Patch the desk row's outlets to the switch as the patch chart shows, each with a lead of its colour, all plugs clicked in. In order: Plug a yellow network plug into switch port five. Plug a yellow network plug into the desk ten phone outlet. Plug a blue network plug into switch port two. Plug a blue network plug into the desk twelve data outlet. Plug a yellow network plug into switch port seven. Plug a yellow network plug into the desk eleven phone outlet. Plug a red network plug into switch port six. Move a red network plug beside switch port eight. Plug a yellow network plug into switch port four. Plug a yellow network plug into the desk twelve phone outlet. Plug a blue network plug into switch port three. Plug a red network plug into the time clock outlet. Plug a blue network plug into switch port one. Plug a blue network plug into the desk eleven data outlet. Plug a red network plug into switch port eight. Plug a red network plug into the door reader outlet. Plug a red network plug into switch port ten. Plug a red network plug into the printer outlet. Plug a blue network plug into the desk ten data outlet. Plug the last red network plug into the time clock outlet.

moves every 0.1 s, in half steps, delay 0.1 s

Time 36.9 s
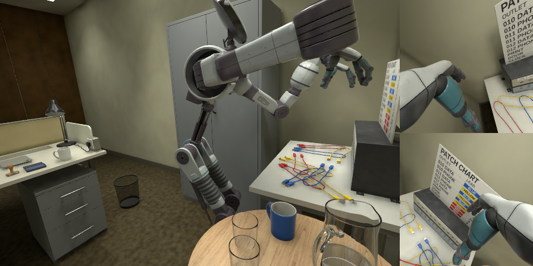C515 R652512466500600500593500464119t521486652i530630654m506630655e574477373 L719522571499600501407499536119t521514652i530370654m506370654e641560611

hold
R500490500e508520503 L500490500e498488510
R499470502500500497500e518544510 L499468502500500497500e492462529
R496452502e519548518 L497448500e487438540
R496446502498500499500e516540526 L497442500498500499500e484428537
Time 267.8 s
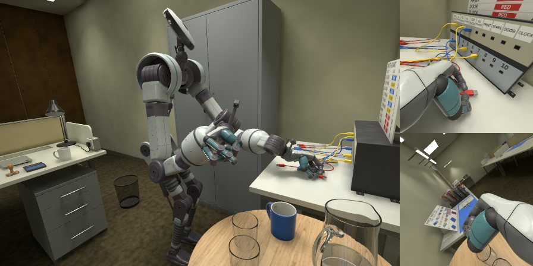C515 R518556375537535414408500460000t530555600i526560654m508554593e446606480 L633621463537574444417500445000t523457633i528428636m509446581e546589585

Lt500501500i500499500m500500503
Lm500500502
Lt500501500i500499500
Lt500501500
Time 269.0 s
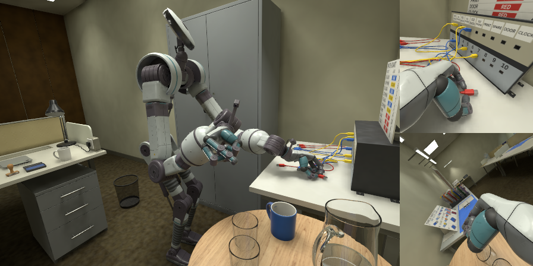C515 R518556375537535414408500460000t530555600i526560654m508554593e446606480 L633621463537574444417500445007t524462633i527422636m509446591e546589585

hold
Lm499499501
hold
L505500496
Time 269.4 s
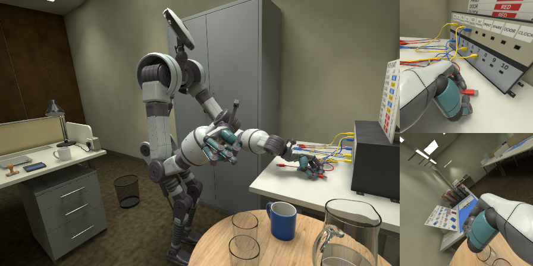C515 R518556375537535414408500460000t530555600i526560654m508554593e446606480 L633621463537574444417500445008t524462633i527422636m508446593e546589585

L512498494498500499500
L512498494
L505504496
hold
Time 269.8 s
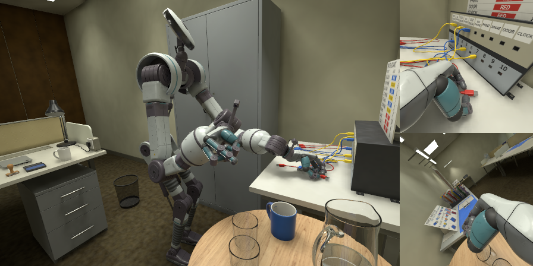C515 R518556375537535414408500460000t530555600i526560654m508554593e446606480 L635621462538573443417500445008t524462633i527422636m508445593e546589583

L500502500
Li499501500
Lt500496500i500504500
Li500505500
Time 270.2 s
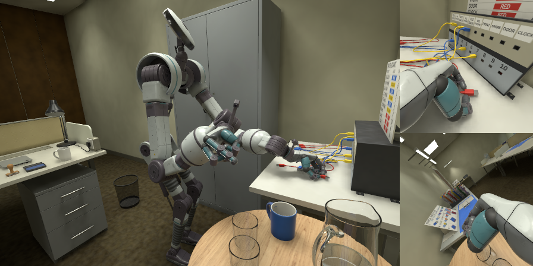C515 R518556375537535414408500460000t530555600i526560654m508554593e446606480 L635621462538573443417500445006t524461633i526423636m508445593e546589583

Lt500496500i501505500
Lt500497500
Lt501497498i501506497m501500499
Lt502489494i502513493m501500496
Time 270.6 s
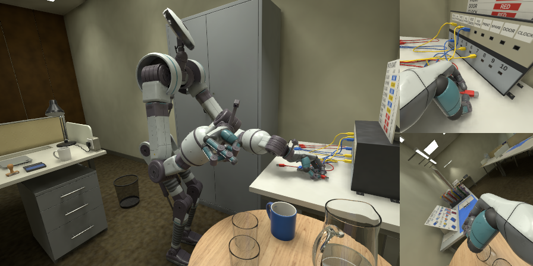C515 R518556375537535414408500460000t530555600i526560654m508554593e446606480 L635621462538573443417500445002t524458634i527426636m508445593e546589583

Lt503482490i504519489
Lt502481490i504518490m500500496
Lm500500496
Lt502481490i504518490m500500496
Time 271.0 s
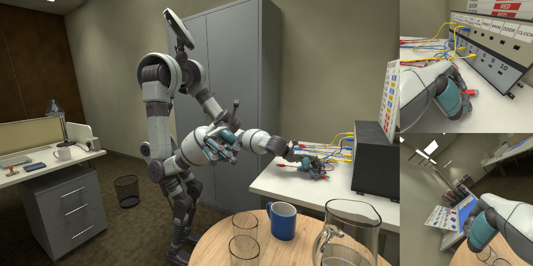C515 R518556375537535414408500460000t530555600i526560654m508554593e446606480 L635621462538573443417500445000t525458633i527428635m509445587e546589583

Lm500500496
Lm500500496
hold
L503500495m500500496
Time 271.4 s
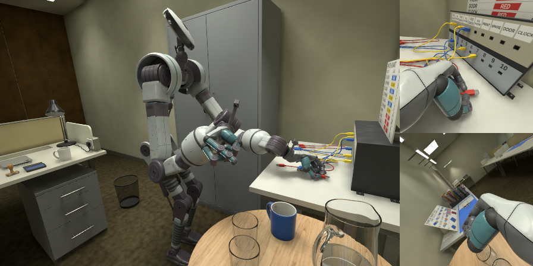C515 R518556375537535414408500460000t530555600i526560654m508554593e446606480 L635621462538573443417500445000t525458633i527428635m509445582e546589583

L505500489
L504500491e509492494
Lm500499499
hold
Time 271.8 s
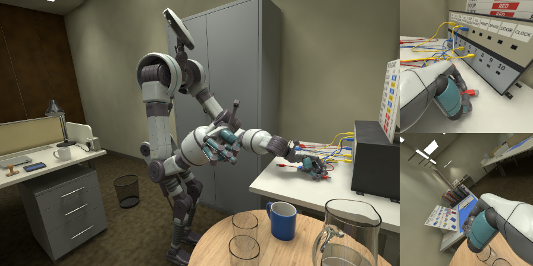C515 R518556375537535414408500460000t530555600i526560654m508554593e446606480 L636621461538573443417500445001t525458633i527428635m509445579e547587582

L500500500
Li504517490
L502500497t501491496i502509496
L506500492t500501500i500501500
